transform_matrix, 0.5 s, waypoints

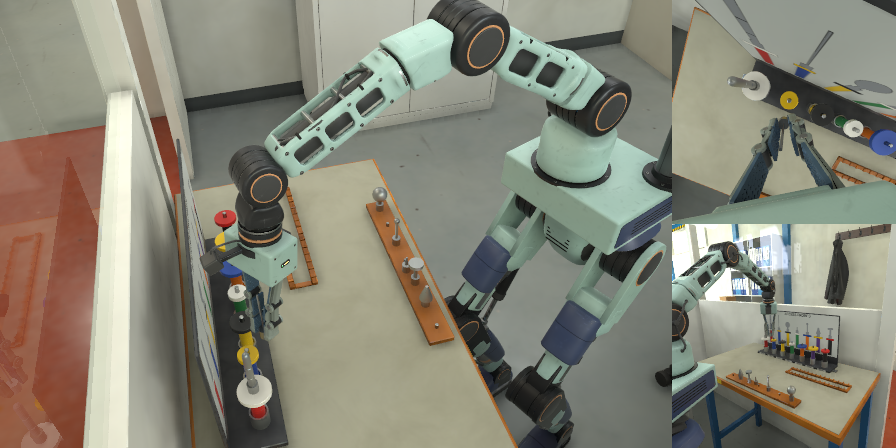R 693 -46 166, 12 4 -99, 31 -95 0, 17. Base. Camera 922 559 946, -39 -63 -67, -83 56 -4
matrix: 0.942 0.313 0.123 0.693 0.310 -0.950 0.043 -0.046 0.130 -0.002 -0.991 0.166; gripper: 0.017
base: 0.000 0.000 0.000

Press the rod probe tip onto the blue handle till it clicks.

matrix: 0.956 0.258 0.138 0.727 0.256 -0.966 0.034 -0.053 0.142 0.003 -0.990 0.156; gripper: 0.000
